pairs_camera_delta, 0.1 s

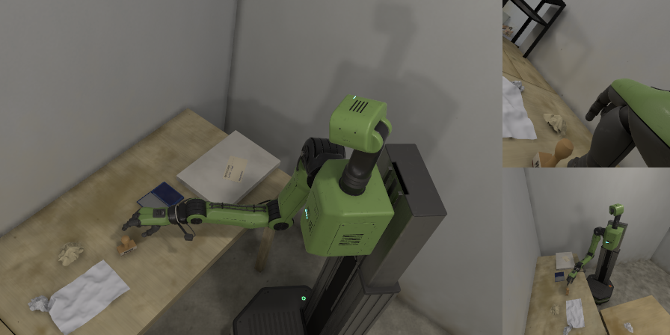R -386 212 1592, -68 49 55, -73 -36 -58, 40, tips 15 9 124, 16 84 125, 6 44 75, -10 40 66. Camera 1498, 12 -65 -75

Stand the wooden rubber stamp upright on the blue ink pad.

position x=-16 y=+14 z=+13 rotation rx=-1.9 ry=+1.0 rz=-0.1 grip=+1 thumb thumb_x=+0 thumb_y=+0 thumb_z=+0 index index_x=+0 index_y=+0 index_z=+0 middle middle_x=+0 middle_y=+0 middle_z=+0 ring ring_x=+0 ring_y=+0 ring_z=+0
